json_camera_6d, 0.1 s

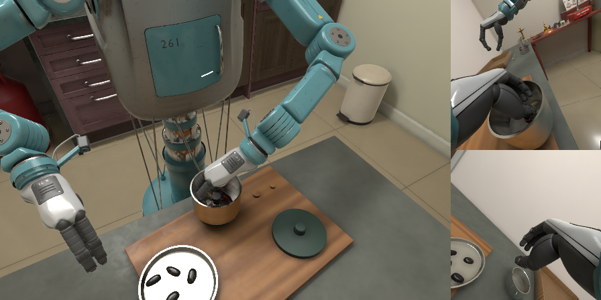R -205 161 460, 30 89 34, 54 13 -83, 23, tips 15 28 124, 23 66 125, 6 66 126. L -39 94 693, -33 59 74, 71 -36 60, 19, tips 15 -30 125, 23 -64 125, 6 -64 125. Base. Camera 633, 0 -71 -70
{"right": {"position": [-0.205, 0.161, 0.460], "rotation": [0.786, -0.434, 0.440, 0.539, 0.134, -0.832], "gripper": 0.023, "thumb": [0.015, 0.028, 0.124], "index": [0.023, 0.066, 0.125], "middle": [0.006, 0.066, 0.126]}, "left": {"position": [-0.039, 0.094, 0.693], "rotation": [-0.617, -0.727, 0.301, 0.713, -0.355, 0.604], "gripper": 0.019, "thumb": [0.015, -0.030, 0.125], "index": [0.023, -0.064, 0.125], "middle": [0.006, -0.064, 0.125]}, "base": [0.000, 0.000, 0.000]}

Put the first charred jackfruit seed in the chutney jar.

{"right": {"position": [-0.205, 0.161, 0.459], "rotation": [0.786, -0.433, 0.442, 0.541, 0.133, -0.831], "gripper": 0.022, "thumb": [0.015, 0.028, 0.124], "index": [0.023, 0.066, 0.125], "middle": [0.006, 0.065, 0.125]}, "left": {"position": [-0.034, 0.072, 0.669], "rotation": [-0.617, -0.728, 0.300, 0.713, -0.356, 0.604], "gripper": 0.021, "thumb": [0.015, -0.028, 0.125], "index": [0.023, -0.065, 0.125], "middle": [0.006, -0.066, 0.125]}, "base": [0.000, 0.000, 0.000]}
